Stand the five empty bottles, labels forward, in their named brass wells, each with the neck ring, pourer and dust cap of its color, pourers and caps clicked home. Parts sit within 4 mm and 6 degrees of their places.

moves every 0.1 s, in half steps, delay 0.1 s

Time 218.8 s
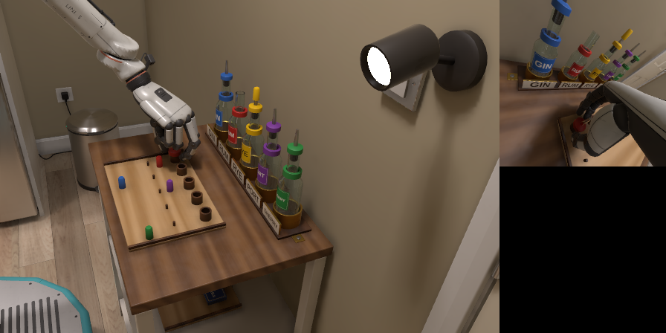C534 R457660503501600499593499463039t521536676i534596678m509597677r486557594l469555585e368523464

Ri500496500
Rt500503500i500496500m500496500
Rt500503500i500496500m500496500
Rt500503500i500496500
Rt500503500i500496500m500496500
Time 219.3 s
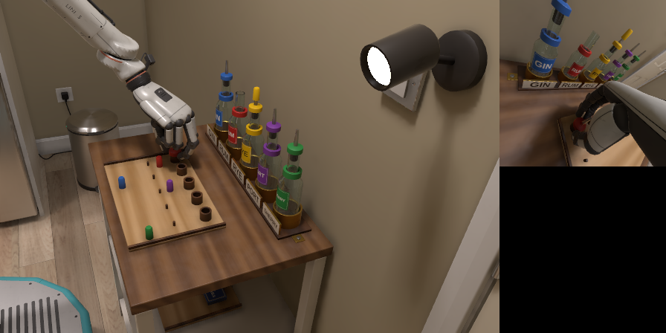C534 R457660503501600499593499463029t521540676i534590678m509590677r486557594l469555585e368523464

Rt500498500i499500500
Rm500496500
Rt500505499i499497499m500500499
Rt501514498i499494499m500498499r500500496l501501497
R499496499l501501496
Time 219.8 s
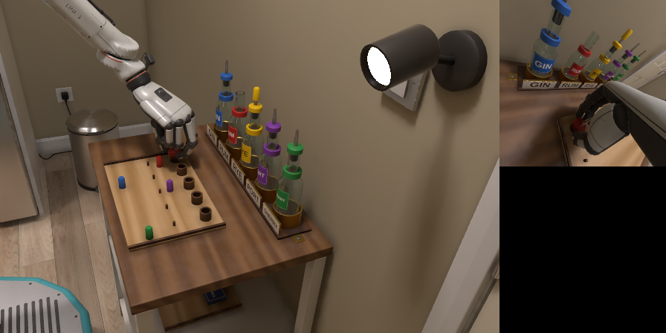C534 R457660503501600499593499463027t521540676i533588678m509588677r486557594l469555585e368523464

R499482499t501513497i499493498m500495498r500500496
R500464497i499492498m500494498r500500496l501501496
R500446497t502514496i499490497m499492497r500500496
R506434500r500501496l501501497
R524424506t502515496r500501496l500501497
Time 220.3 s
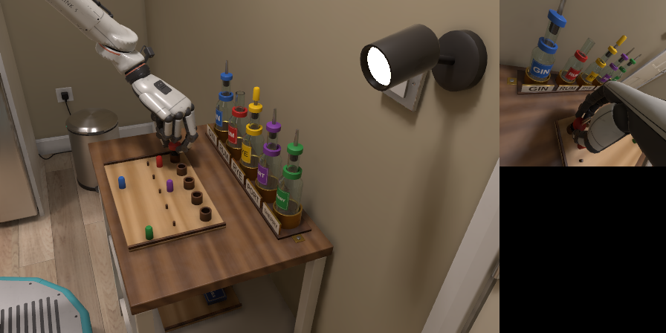C534 R457651503502600500593498463024t521542676i534588678m509587677r486557587l470557578e364519460

R546420512t502517495i498490497r500501496l500501497
R560420515t502519495i498489497m500493497r499501496l500501497
R564422516r499501497l500501497
R566422517i498488497m500492497r499501497
R567422518t503520494r500502498
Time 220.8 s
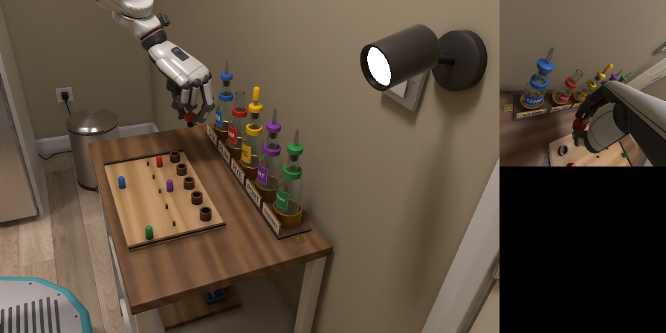C534 R472630507501600499593499463024t521542676i534588678m508587677r486559581l469559573e366520459

R569422517l500500499
R569422517t503520495r500502499
R566422517
R566428517
R564454516
